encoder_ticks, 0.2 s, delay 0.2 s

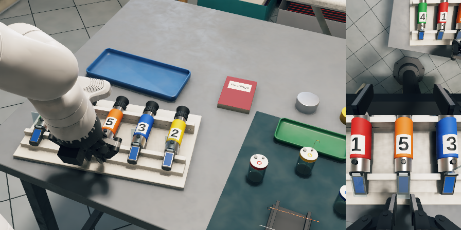R joints 70 42 57 117 -60 30 -154, 495 -122 835, 34 1 -94, 1 -100 -1, 20. L joints 20 24 -19 81 8 77 141, 453 77 1029, 0 0 -100, 0 -100 0, 85. Camera 29 -378 1433, 70 16 -70, 23 -97 1
2845,2522,2702,3381,1367,2392,291,20,2278,2322,1832,2965,2137,2919,3647,85

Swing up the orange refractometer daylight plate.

2773,2554,2727,3224,1512,2645,180,19,2278,2322,1832,2965,2137,2919,3648,85
